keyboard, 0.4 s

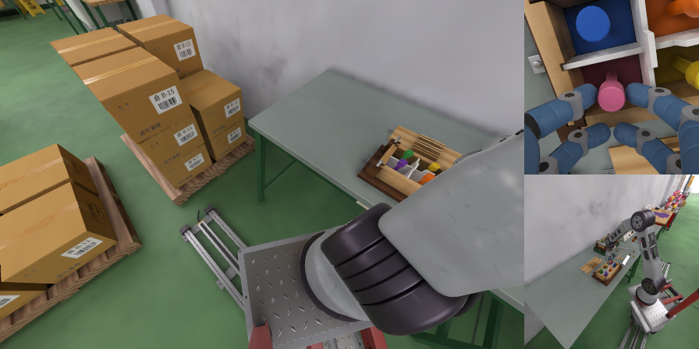R 602 434 279, 1 100 0, -57 0 82, 22, tips 19 -18 147, 18 19 146, -18 9 143, -18 -9 143. Base. Camera 519, 0 83 56, 100 0 0

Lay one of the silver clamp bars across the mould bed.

> d6 r22 s4 e3 z30 thumb 0 -14 0 index 0 14 0 middle 0 23 4 ring 0 -23 4
